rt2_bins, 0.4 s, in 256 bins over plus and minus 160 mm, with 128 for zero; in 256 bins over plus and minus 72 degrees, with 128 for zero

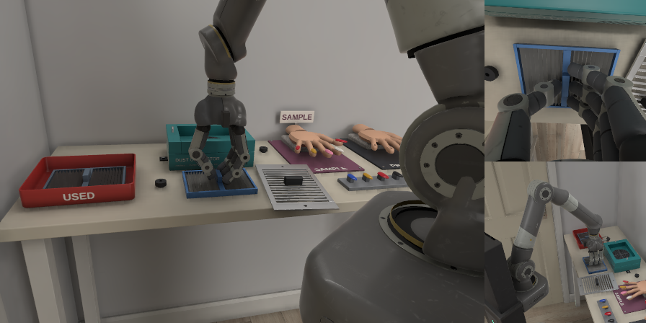R 528 -96 39, 0 0 -100, -57 -82 0, 10, tips 0 -17 176, 30 12 178, 0 16 178, -30 14 178. Base. Camera 31 415 347, 60 -71 -37, -75 -66 6

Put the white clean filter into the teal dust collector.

0 128 128 128 128 128 128 236 128 125 128 128 126 128 128 131 128 128 124 128 128 128 128
